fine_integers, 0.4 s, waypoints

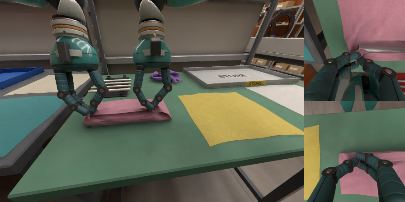R 429 -55 50, -34 0 -94, 1 100 0, 0, tips 0 1 143, 12 11 146, -12 13 145. L 427 111 52, -35 0 -94, -2 -100 1, 0, tips 0 15 144, 12 2 144, -12 4 144. Base. Head -9 31. Camera 197 -13 200, 84 -13 -52, -15 -99 0
42897,-5474,4985,-203,-27951,23,0,0,110,14281,1151,1101,14594,-1152,1255,14507,42690,11125,5187,30845,-325,-5499,0,0,1480,14380,1152,231,14405,-1152,398,14419,0,0,0,-1490,5485

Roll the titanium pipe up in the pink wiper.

44056,-5444,4787,-208,-26945,94,0,0,1566,13365,1151,-493,13863,-1151,80,14043,43850,11007,5055,30467,-243,-7134,0,0,-183,13649,1151,1250,13784,-1152,1532,13773,-14,-12,1,-1490,5480
